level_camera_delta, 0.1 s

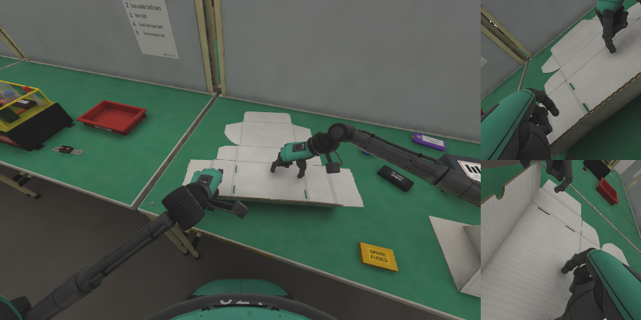R 159 513 365, 0 100 1, -97 0 25, 53, tips 15 1 125, 15 93 125, 6 44 74, -10 40 66, -22 39 59. L -69 489 273, 1 99 15, -15 15 -98, 40, tips 15 -9 116, 15 -84 117, 6 -44 74, -10 -40 66, -22 -39 60. Base. Head 0 46. Camera 530, 0 77 63, 100 0 0

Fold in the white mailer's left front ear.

R507518498499500499503t499495500i500497500m500500501r500500500l500500500 L502502504500500500501t500500500i500499500m500500499r500500500l500500500 B500500500 E500500
